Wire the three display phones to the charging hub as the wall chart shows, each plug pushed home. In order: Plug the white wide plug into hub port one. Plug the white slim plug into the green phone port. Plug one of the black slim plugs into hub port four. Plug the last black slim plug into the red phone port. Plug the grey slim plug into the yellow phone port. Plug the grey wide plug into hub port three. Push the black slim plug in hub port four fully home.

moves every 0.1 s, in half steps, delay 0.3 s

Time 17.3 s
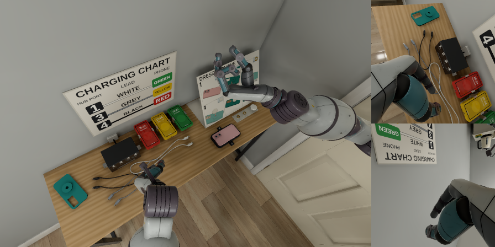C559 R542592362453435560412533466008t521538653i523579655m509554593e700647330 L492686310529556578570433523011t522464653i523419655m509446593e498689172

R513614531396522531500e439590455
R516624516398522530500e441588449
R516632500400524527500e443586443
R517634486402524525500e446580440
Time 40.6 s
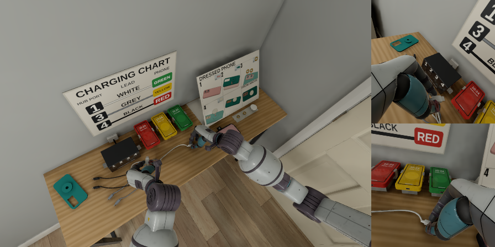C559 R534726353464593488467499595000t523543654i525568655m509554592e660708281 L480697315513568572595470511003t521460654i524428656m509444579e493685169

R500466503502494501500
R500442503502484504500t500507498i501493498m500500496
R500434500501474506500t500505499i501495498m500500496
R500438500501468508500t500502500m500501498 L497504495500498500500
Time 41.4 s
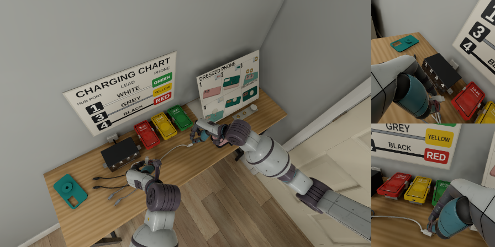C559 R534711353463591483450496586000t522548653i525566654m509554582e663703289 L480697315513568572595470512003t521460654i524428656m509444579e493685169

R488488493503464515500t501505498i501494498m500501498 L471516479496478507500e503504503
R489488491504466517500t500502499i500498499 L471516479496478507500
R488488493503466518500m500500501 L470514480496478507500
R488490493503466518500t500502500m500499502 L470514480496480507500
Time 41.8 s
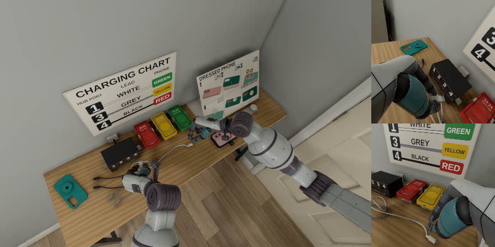C559 R532707352460588474430489570000t521549653i525565655m509555582e667699295 L474700311501571571594475525003t521460654i524428656m509444579e495686169

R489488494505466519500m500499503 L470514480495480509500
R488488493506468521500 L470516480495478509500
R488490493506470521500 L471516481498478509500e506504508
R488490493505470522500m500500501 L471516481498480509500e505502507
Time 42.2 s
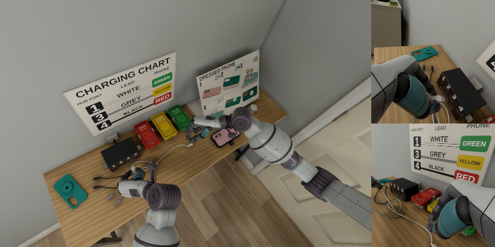C559 R529704350457584467417477550000t521548653i525566654m509555583e668696299 L466703307486572568590480539003t521460654i524428656m509444579e496688169

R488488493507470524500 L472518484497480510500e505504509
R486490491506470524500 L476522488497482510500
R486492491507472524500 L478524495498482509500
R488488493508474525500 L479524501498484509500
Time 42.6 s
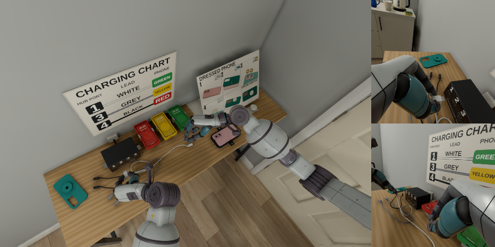C559 R526701348452579462413462530000t521549653i525566654m509554585e665695301 L459706302472572564584486552003t521460654i524428656m509444579e497688171

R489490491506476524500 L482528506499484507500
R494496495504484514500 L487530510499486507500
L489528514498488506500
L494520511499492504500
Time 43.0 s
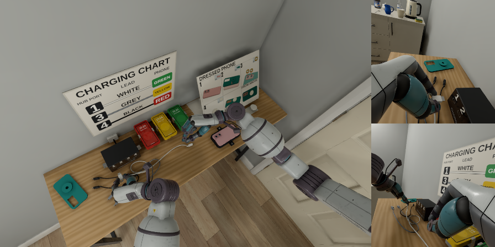C559 R523699346447573456417445510000t521549653i525566654m509554585e658695300 L454711301460571558578493562003t521460654i524428656m509444579e499690174

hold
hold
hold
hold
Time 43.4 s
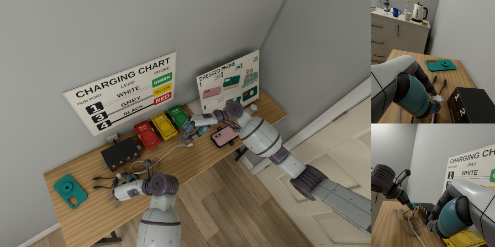C559 R523698346446571454419442505000t521549653i525566654m509554585e655695300 L452716304453569555573495568003t521460654i524428656m509444579e502692180

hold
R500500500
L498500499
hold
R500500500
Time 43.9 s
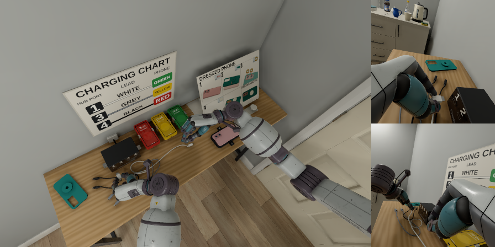C559 R523698345446571454419442505000t521549653i525566654m509554585e655695300 L452716303453569555573495568003t521460654i524428656m509444579e503692180

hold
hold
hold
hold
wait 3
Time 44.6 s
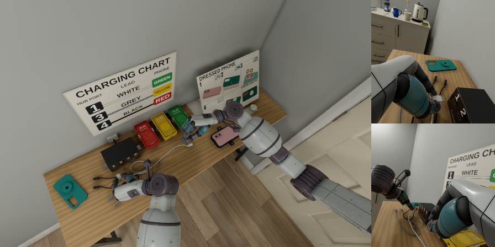C559 R523698345446571454419442505000t521549653i525566654m509554585e655695300 L452716303453569555573495568003t521460654i524428656m509444579e502692180

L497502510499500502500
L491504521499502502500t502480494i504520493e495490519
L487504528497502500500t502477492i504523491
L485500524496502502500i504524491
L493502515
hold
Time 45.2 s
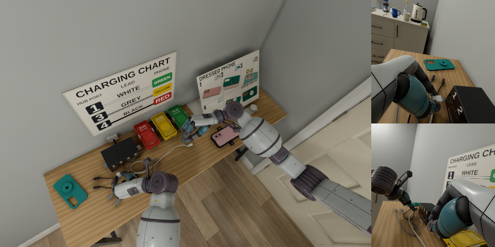C559 R523698345446571455419442505000t521549653i525566654m509554585e655695300 L451716306453569555574496568003t521460654i525429656m509444579e502692182

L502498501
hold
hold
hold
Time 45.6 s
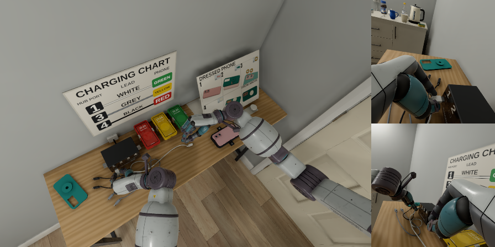C559 R523698346446571454419442505000t521549653i525566654m509554585e655695300 L449717309453570554574498567002t521459653i524429656m509444579e502690185

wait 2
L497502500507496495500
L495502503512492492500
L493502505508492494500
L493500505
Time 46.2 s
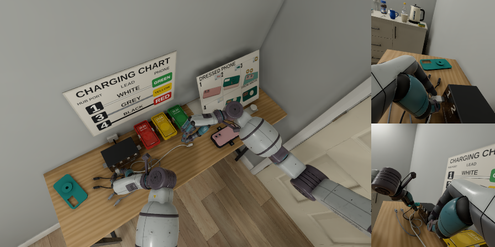C559 R523698345446571454419442505000t521549653i525566654m509554585e655695300 L449717309453570554574498567002t521459653i524429656m509444579e502690185

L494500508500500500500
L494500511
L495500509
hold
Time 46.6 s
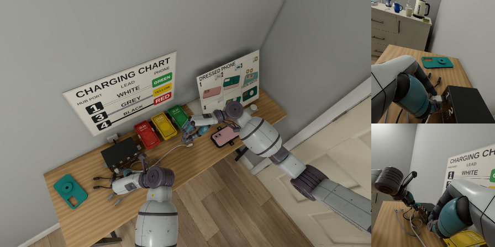C559 R523698345446571454419442505000t521549653i525566654m509554585e655695300 L448717310454569555571491570002t521459653i524429656m509444579e504691187

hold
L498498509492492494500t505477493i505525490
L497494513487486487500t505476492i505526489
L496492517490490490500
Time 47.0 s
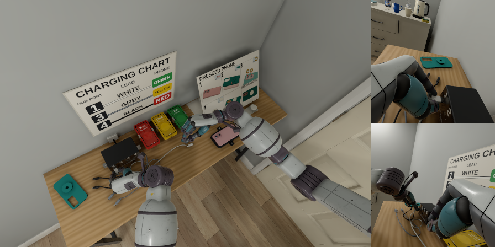C559 R523698345446571455419442505000t521549653i525566654m509554585e655695300 L447717310454569555571491570001t519458653i524428656m509444579e504691188

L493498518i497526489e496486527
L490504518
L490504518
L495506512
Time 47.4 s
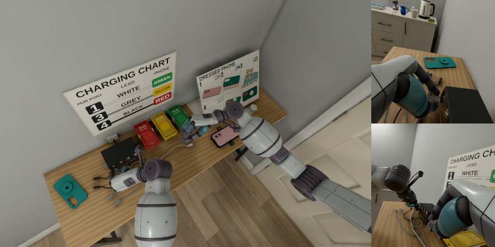C559 R523698345446571455419442505000t521549653i525566654m509554585e655695300 L447716311454575548565491575000t516454652i532429656m509444579e505689194

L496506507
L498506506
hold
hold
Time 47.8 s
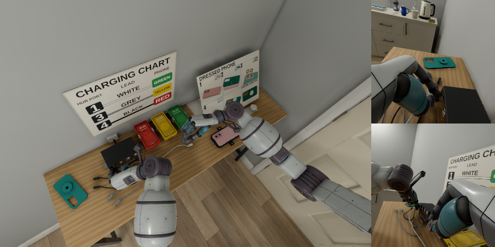C559 R523698345446571455419442505000t521549653i525566654m509554585e655695300 L447716312454575548565492575000t515443648i533437654m509444579e504688196

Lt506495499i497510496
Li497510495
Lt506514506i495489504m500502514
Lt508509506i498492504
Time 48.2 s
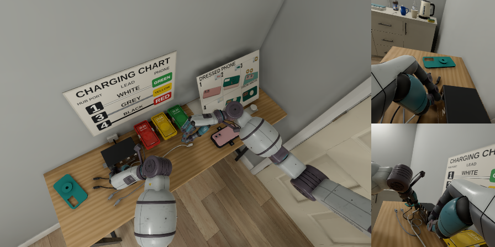C559 R523698345446571454419442505000t521549653i525566654m509554585e655695300 L447716312454575548565492575000t517440647i531444651m509444579e504689196

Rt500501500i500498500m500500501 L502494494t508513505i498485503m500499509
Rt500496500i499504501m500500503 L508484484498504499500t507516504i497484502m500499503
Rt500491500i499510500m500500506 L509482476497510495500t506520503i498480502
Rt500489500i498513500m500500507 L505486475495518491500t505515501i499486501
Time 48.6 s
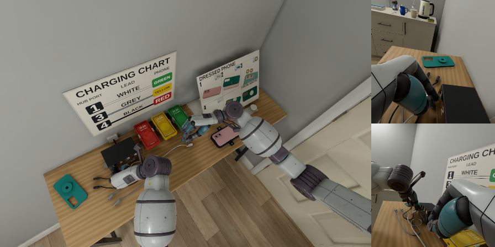C559 R523698346446571454419442505000t521549653i525566654m509554585e655695300 L447717313455575548566492575000t512443649i526441653m509446590e504689196

Rt500492500i499509500 L498492477493526486500t503508501i499493500
L495494481493532484500
Ri500501500 L492494481493534484500e465480445
L492496481494536485500e463478444
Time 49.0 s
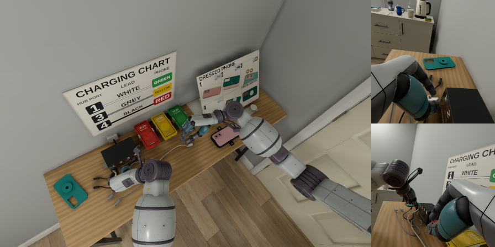C559 R523698345446571454419442505003t521541653i524574655m509554591e655695300 L448713309461578549570491570007t519461652i524422655m509445592e502688190

L492498481496536486500e468478445
L492498481496538486500
L491496482497538487500
L492498481497538487500
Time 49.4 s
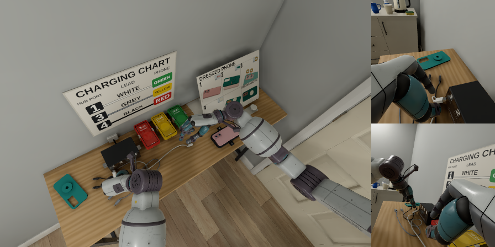C559 R523698345446571454419442505009t521537653i523578655m509554593e655695300 L448713306479583552582487555013t521465653i523419655m509445592e495685179

L494498485498530490500
L496496492501516496500
hold
hold
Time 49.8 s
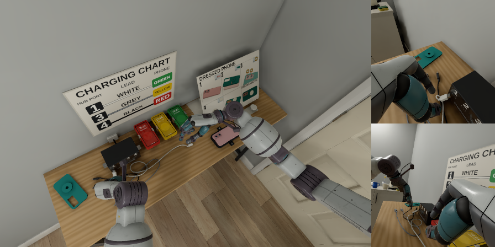C559 R523698345446571454419442505009t521537653i523578655m509554593e655695300 L447713301503586551594480529013t521465653i523419655m509445592e490681169

hold
hold
hold
hold
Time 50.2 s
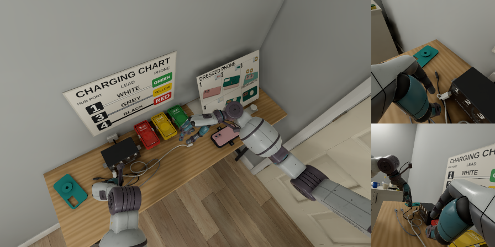C559 R523698345446571454419442505009t521537653i523578655m509554593e655695300 L447712300508586551595478522013t521465653i523419655m509445592e488679166

R500498500
hold
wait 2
L491514514497502497500
L483526527
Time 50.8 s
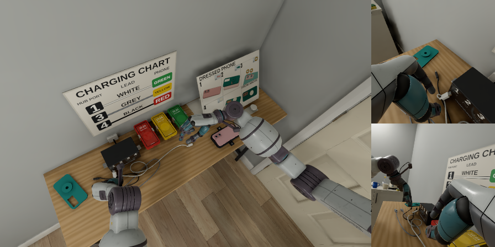C559 R523698345446571454419442505009t521537653i523578655m509554593e655695300 L447712300508585551595478522013t521465653i523419655m509445592e488679166

L482530532496502499500
L484528528496502499500e499496533
R500500500 L488526521
L493524515
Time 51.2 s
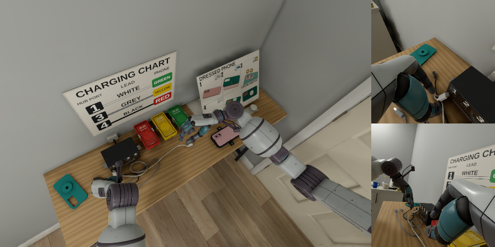C559 R523698345446571455419442505009t521537653i523578655m509554593e655695300 L445716304510586550595477522013t521465653i523419655m509445592e489680169

L497524510
L496520507
L499512504
hold
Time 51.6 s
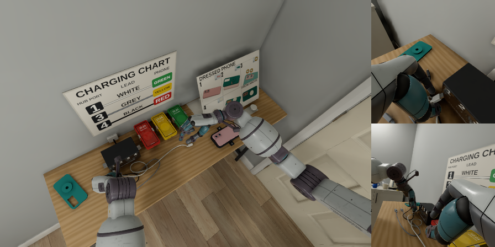C559 R523698345446571454419442505009t521537653i523578655m509554593e655695300 L443721308511587548595476521013t521465653i523419655m509445592e489680175

L500502500
hold
hold
L498502499
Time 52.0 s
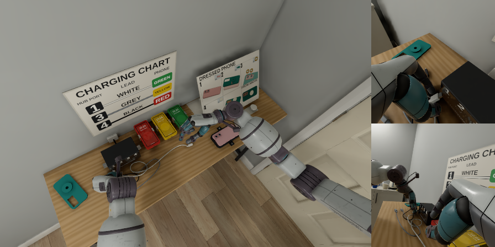C559 R523698345446571454419442505009t521537653i523578655m509554593e655695300 L442723309510587548595477521012t521465653i523420655m509445592e490680176

L498504499t500497500i500500501
Lt500494500i500503500
Li500504500
Lt500495500i500505500
Lt500496500
Lt500499500i500499500
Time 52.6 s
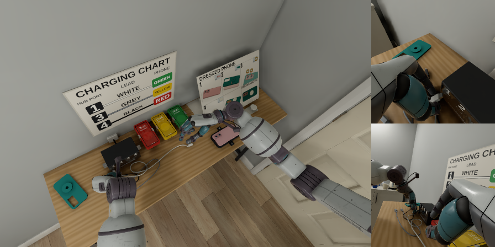C559 R523698345446571454419442505009t521537653i523578655m509554593e655695300 L442723308510587548595477521007t521461653i523422655m509445592e490680176

Lt501495499i501503499m500500499
Lt501491497i501508497m500501496
Lt501489497i502511497
Lt501492497i501508497m500500496
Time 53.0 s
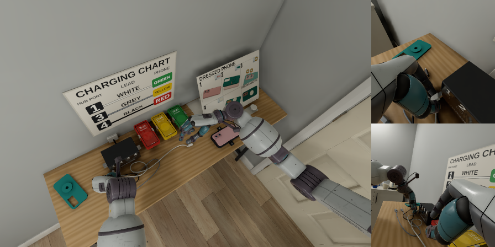C559 R523698345446571454419442505009t521537653i523578655m509554593e655695300 L442724308510587548595477521004t521459654i524424655m509445592e490681176

Lt500495498i500505499m500500496
Lt500496499i500503500m500500496
Lt500495499m500500496
Lm500500496
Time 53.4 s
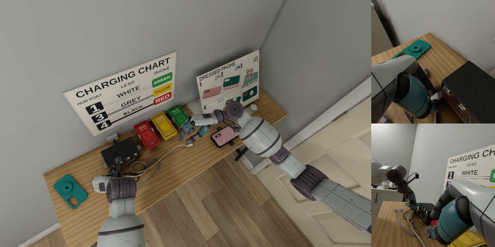C559 R523698345446571454419442505009t521537653i523578655m509554593e655695300 L442724308510587548595477521002t522458653i524426654m509446588e490681176

Lm500499497
hold
L501496498
L504488495
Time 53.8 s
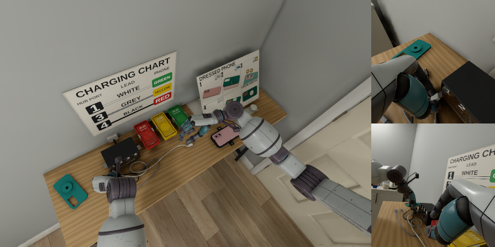C559 R523698345446571454419442505009t521537653i523578655m509554593e655695300 L442724309510587548595477521003t521459653i524426655m509446583e490681176

L508478491
L512472489
L517470488
L522466489
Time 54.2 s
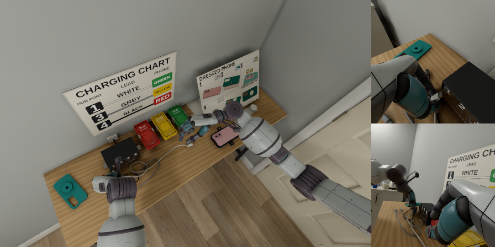C559 R523698346446571454419442505009t521537653i523578655m509554593e655695300 L443722308510587548595477521003t521459653i524426655m509445582e490680175

L525464489e490490490
L525462489t501494498i501505498
L519470492t501493498i501506498m500500499
L509486495t501492498i501508498m500500498
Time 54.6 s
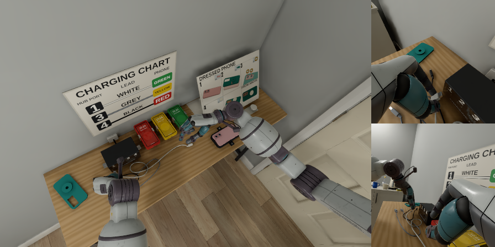C559 R523698345446571454419442505009t521537653i523578655m509554593e655695300 L446716305510587548595477521003t521459653i524426655m509445582e489680173

Lt501493498i501506498
Lt501495499i501504499
hold
Lm500500501
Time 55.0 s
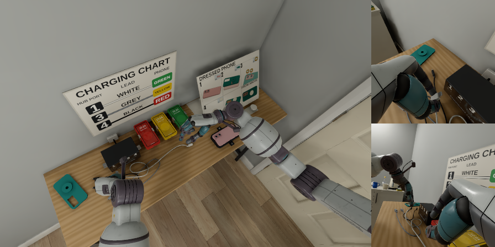C559 R523698345446571454419442505009t521537653i523578655m509554593e655695300 L450710304510587548595477522002t521458653i524426655m509445580e488679171

Li500504499
L502498501
hold
hold
hold
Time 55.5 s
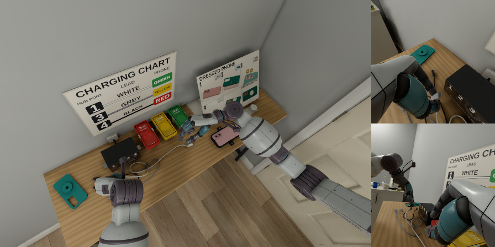C559 R523698345446571454419442505009t521537653i523578655m509554593e655695300 L450710304510587548595477521003t521458653i524426655m509445580e488679171

R491500492497500503500 L512488489496502499500
R481498485495498506500 L522476482493502496500
R475498480496496507500 L529472487485504496500m500500501
R477498481496496507500 L531478500478508492500t501494498i501506498m499500500
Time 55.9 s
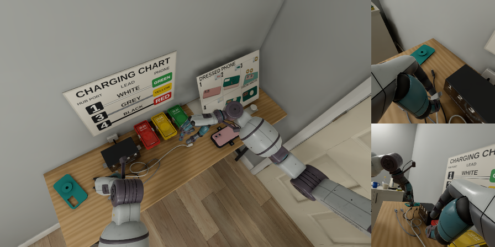C559 R523698345446571454419442505009t521537653i523578655m509554593e655695300 L450710304511587548595477521003t522458653i524425655m509445581e488678171

R476500482495498506500 L534484515472510490500t501493498i501507498m500500499
R477500484495498506500 L533486522466512488500t501491498i501508498
R477498484496498507500 L535486524465512486500t501490497i501509497m500500498
R478498482495498509500 L535484524466514485500t501489497i502510497e495466581
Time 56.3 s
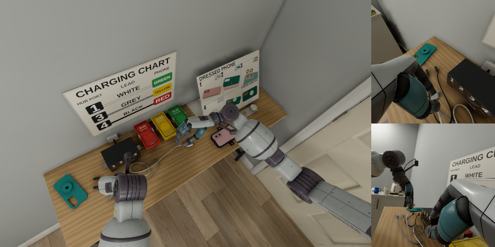C559 R518697342444567451422438505009t521537653i523578655m509554593e651696298 L456705301515591539595476520003t522458653i524426655m509445581e486676174

R477500481494498508500 L533486522467514483500e498464581
R477498481495496506500 L533486522467514483500e503464581
R477496481496496507500 L535488524468514482500e500456578
R477498481496498507500e490498500 L536490525470514480500e491440570
